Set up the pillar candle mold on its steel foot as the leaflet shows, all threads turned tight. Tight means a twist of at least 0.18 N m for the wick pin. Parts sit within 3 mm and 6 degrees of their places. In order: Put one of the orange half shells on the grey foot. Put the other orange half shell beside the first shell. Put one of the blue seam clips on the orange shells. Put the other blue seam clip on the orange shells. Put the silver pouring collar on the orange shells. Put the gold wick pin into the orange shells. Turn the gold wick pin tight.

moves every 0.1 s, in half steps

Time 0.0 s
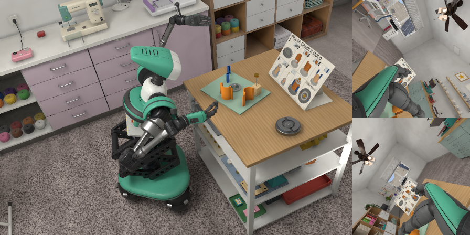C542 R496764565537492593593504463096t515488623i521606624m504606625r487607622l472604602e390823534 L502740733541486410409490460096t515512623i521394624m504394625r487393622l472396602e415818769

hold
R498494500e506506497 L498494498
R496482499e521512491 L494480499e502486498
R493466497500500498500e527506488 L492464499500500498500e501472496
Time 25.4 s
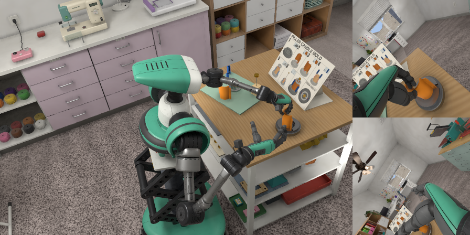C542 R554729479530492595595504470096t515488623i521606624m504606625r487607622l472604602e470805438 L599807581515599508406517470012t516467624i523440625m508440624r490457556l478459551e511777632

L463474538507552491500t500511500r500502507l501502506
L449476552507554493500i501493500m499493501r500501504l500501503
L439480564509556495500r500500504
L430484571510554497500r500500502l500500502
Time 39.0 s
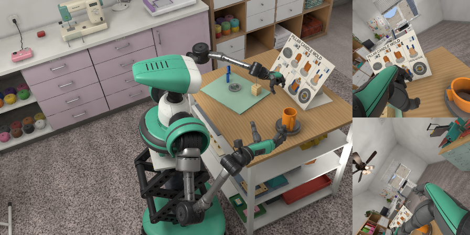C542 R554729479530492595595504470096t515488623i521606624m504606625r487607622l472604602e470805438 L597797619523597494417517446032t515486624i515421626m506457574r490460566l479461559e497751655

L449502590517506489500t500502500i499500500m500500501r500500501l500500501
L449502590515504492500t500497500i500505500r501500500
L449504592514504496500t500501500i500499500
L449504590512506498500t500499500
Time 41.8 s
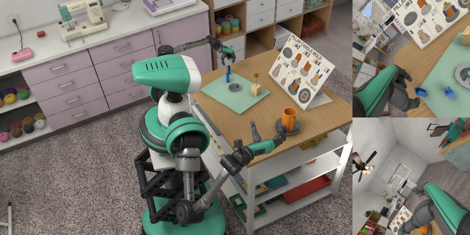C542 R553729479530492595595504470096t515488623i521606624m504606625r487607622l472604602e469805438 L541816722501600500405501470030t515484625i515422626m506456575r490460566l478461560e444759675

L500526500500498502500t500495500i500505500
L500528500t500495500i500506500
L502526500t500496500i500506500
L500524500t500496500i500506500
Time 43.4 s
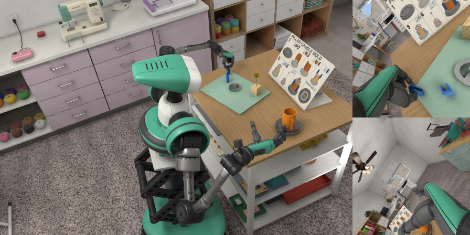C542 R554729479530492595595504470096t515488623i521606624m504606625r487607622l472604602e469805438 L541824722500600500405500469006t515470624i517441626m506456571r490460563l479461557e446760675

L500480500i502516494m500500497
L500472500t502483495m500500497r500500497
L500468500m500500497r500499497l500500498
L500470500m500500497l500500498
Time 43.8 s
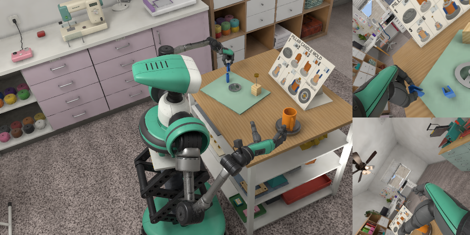C542 R554729479530492595595504470096t515488623i521606624m504606625r487607622l472604602e469805438 L541818722500600501405501469006t515470624i516441626m506456568r490460559l479461554e445759675

L500474500m500500497r500499497l500499498
Lm500500497r500499498l500499498
hold
Lm500499498r500499499l500499499
hold
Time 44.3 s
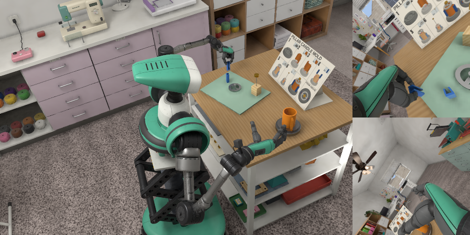C542 R554729479530492595595504470096t515488623i521606624m504606625r487607622l472604602e469805438 L541816722500600500405500469007t515470624i516441626m506455564r490459557l478459552e445759675

L502492498
L503470493500502500500m500500499r499499499l500499499
L508446483500504500500
L519430463500504500500
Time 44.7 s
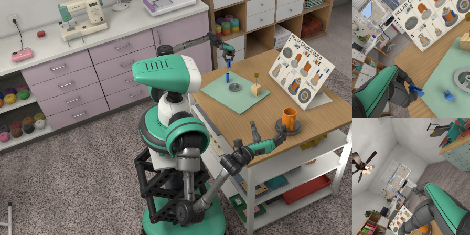C542 R554729479530492595595504470096t515488623i521606624m504606625r487607622l472604602e469805438 L542808720500600500404500471007t515470624i516441626m507455563r490458556l478458551e444758675

L528428445500504500500
L536434432500504500500
L541444421500504500500
L544452415500504500500
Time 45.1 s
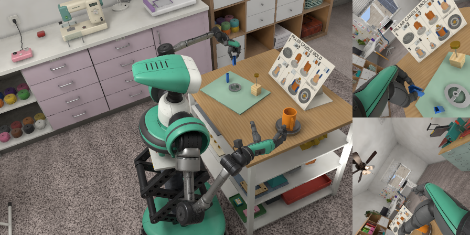C542 R554729479530492595595504470096t515488623i521606624m504606625r487607622l472604602e469805438 L550794704501600501404501473007t515470624i516441626m507455563r489458556l478458551e446756675

L546460412500504500500e526486500
L545466410e532482499
L547470408498502500500
L547474406498504500500
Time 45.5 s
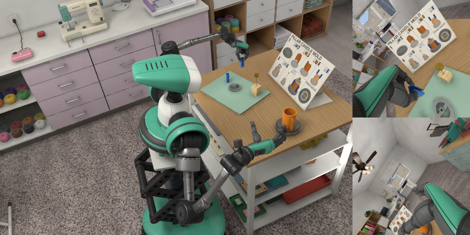C542 R553729479530492595595504470096t515488623i521606624m504606625r487607622l472604602e469805438 L561787684501600500403501475007t515470624i516441626m507455563r489458556l478458551e452753675

L549478406500504500500
L549482406500504500500
L547484406e553480488
L547486406500502500500
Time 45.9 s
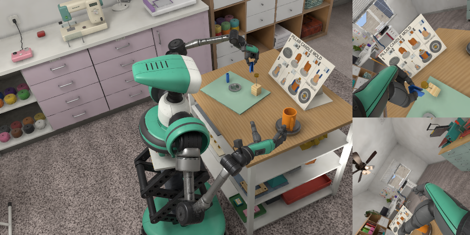C542 R554729479530492595595504470096t515488623i521606624m504606625r487607622l472604602e470805438 L571783663500600500403500478007t515470624i516441626m507455563r489458556l478458551e463750673

L549488406
L549492404500504498500
L549494406
L549496406500502500500t503483495r500499500e564482466
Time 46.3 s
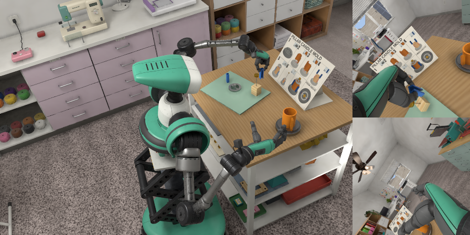C542 R554729479530492595595504470096t515488623i521606624m504606625r487607622l472604602e470805438 L582782643501600500402501480007t515470624i516441626m507455563r489458556l478458551e477747668

L549498406500504500500e567480460
L549502404e564484456
L547508404500504498500
L547510406
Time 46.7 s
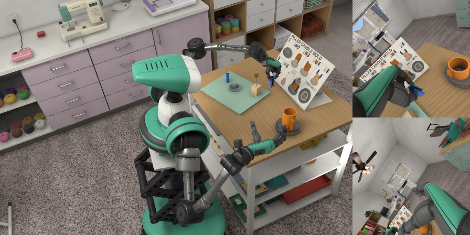C542 R554729479530492595595504470096t515488623i521606624m504606625r487607622l472604602e469804438 L593783622501600500402501483007t516470624i516441626m507455563r490457556l478458551e491744658

L549514408500502500500
L549520406500504500500
L543528411500504498500e553502438
L537538424502504498500
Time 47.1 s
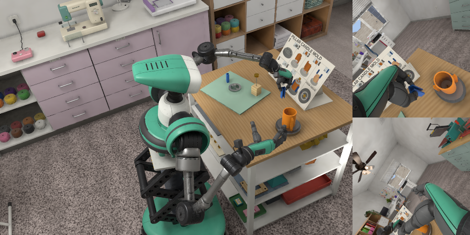C542 R554729479530492595595504470096t515488623i521606624m504606625r487607622l472604602e469804438 L603788602500600500401500485007t516470624i516441626m507455563r490457556l478458551e505744645

L530544441502504498500
L519542465500504498500
L508532485500504498500
L501518496
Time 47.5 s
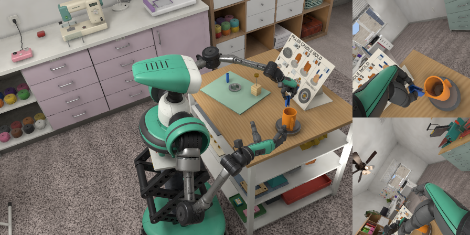C542 R554729479530492595595504470096t515488623i521606624m504606625r487607622l472604602e469805438 L607796595501600501401501488007t516470624i516441626m507455563r490457556l478458551e510748638

hold
hold
hold
L500502500500502500500
L498506500500504502500
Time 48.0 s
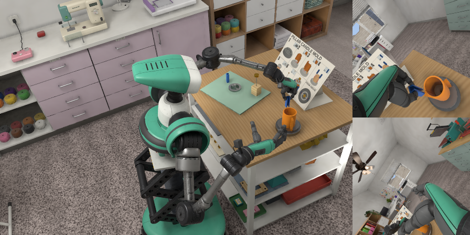C542 R554729479530492595595504470096t515488623i521606624m504606625r487607622l472604602e469805438 L607797595501600501401501489007t516470624i516441626m507455563r490457556l478458551e510749638

L498510500502504502500
L500510500
L500512500
L500510500
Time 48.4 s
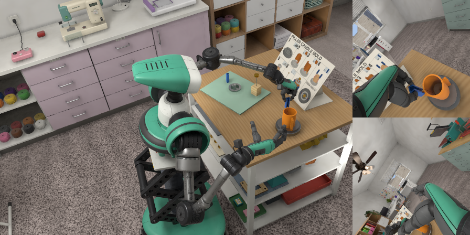C542 R554729479530492595595504470096t515488623i521606624m504606625r487607622l472604602e469805438 L607799595500600502400500490007t516470624i516441626m507455563r490457556l478458551e510750638

L500510500
L500510500
L498510500
L498510500
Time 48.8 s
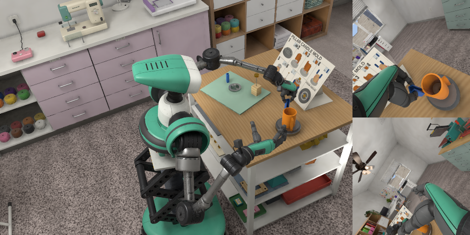C542 R554729479530492595595504470096t515488623i521606624m504606625r487607622l472604602e469805438 L607802595500600502400500490007t516470624i516441626m507455563r490457556l478458551e510751638

L500512500
L500512500
L500510500
L500510500
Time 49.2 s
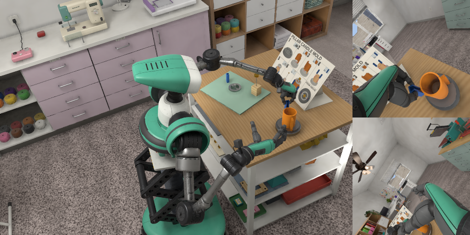C542 R554729479530492595595504470096t515488623i521606624m504606625r487607622l472604602e469805438 L607804595500600502400500490007t516470624i516441626m507455563r490457556l478458551e510752638

L500510500
L500510498
L500510498
L500512500e500498500
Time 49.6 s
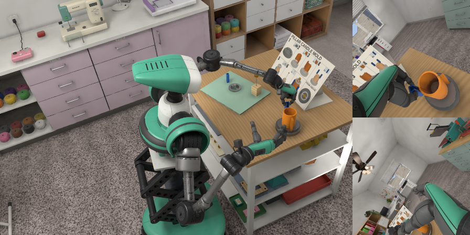C542 R554729479530492595595504470096t515488623i521606624m504606625r487607622l472604602e469805438 L607807595500600502400500490007t516470624i516441626m507455563r490457556l478458551e510753638

L498512500
L498510500
L500508500
L500510500
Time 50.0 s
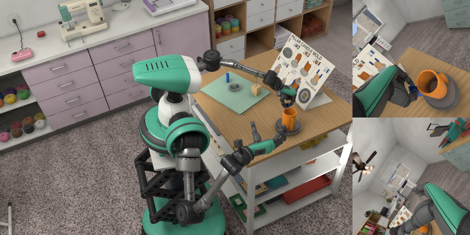C542 R554729479530492595595504470096t515488623i521606624m504606625r487607622l472604602e470805438 L607809595500600502400500490007t516470624i516441626m507455563r490457556l478458551e510753638

L500510500
L500512500
L500512500
L500510500
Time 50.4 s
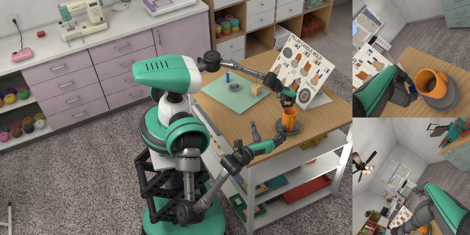C542 R554729479530492595595504470096t515488623i521606624m504606625r487607622l472604602e470805438 L607812595500600502400500490007t516470624i516441626m507455563r490457556l478458551e511755638

L500510500
L498510500
L498510500
L500510500
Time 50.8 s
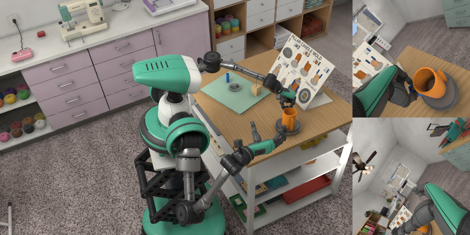C542 R554729479530492595595504470096t515488623i521606624m504606625r487607622l472604602e470805438 L607814595500600502400500490007t516470624i516441626m507455563r490457556l478458551e511756638

L500512500
L500512498
L500510498
L500510500
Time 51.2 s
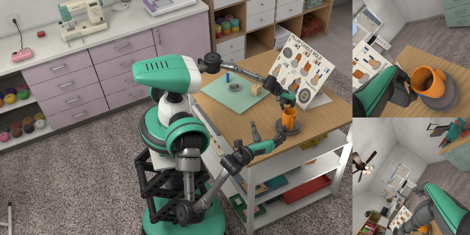C542 R554729479530492595595504470096t515488623i521606624m504606625r487607622l472604602e470805438 L607817595500600502400500490007t516470624i516441626m507455563r490457556l478458551e511757638

L500510500
L500510500
hold
hold
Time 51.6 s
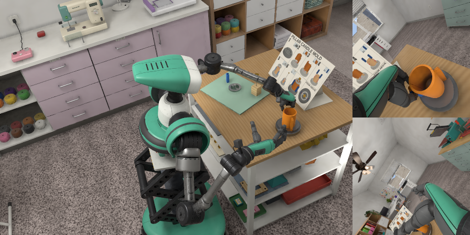C542 R553729479530492595595504470096t515488623i521606624m504606625r487607622l472604602e470805438 L607819595500600502400500490007t516470624i516441626m507455563r490457556l478458551e511758637

hold
L500504500t502490497i501510496
Lt500498500i500502500
Lt500501500i500499500
Lt500502500i500499500
Lt500502500i500498500
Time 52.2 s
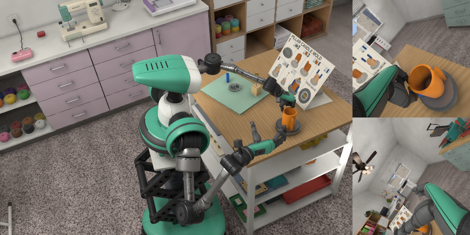C542 R554729479530492595595504470096t515488623i521606624m504606625r487607622l472604602e470805438 L607819595500600502400500490010t516472624i516439626m507455563r490457556l478458551e511758637

L500498500t500502500i500498500
L498482500t500507500i500491500m500501503r500502502l501501502
L498464500t499512500i499486500m500500504r500501504l500501503
L500452500t499514500i499484500m500503506r500502507l501502506e498472500
